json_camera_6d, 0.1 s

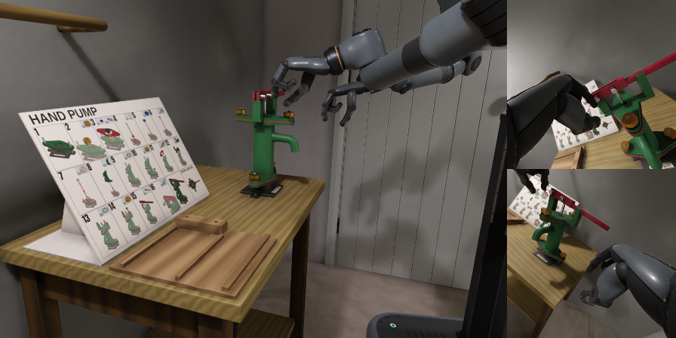R 249 -155 1168, -28 95 9, -96 -29 6, 24, tips 17 19 123, 26 74 125, 6 44 75, -13 40 66. L 69 -175 921, -48 77 42, 85 53 -1, 8, tips 17 -29 123, 25 -63 125, 6 -44 75, -13 -41 67. Base. Camera 326, 1 -97 -26
{"right": {"position": [0.249, -0.155, 1.168], "rotation": [-0.087, 0.069, -0.994, -0.955, -0.289, 0.063], "gripper": 0.024, "thumb": [0.017, 0.019, 0.123], "index": [0.026, 0.074, 0.125], "middle": [0.006, 0.044, 0.075], "ring": [-0.013, 0.040, 0.066]}, "left": {"position": [0.069, -0.175, 0.921], "rotation": [0.232, -0.346, 0.909, 0.847, 0.531, -0.014], "gripper": 0.008, "thumb": [0.017, -0.029, 0.123], "index": [0.025, -0.063, 0.125], "middle": [0.006, -0.044, 0.075], "ring": [-0.013, -0.041, 0.067]}, "base": [0.000, 0.000, 0.000]}

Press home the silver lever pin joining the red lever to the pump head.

{"right": {"position": [0.249, -0.155, 1.169], "rotation": [-0.087, 0.069, -0.994, -0.955, -0.288, 0.063], "gripper": 0.024, "thumb": [0.018, 0.018, 0.123], "index": [0.026, 0.075, 0.125], "middle": [0.006, 0.043, 0.075], "ring": [-0.013, 0.041, 0.066]}, "left": {"position": [0.067, -0.180, 0.914], "rotation": [0.285, -0.327, 0.901, 0.882, 0.459, -0.112], "gripper": 0.008, "thumb": [0.016, -0.029, 0.124], "index": [0.025, -0.063, 0.125], "middle": [0.006, -0.044, 0.074], "ring": [-0.013, -0.041, 0.067]}, "base": [0.000, 0.000, 0.000]}
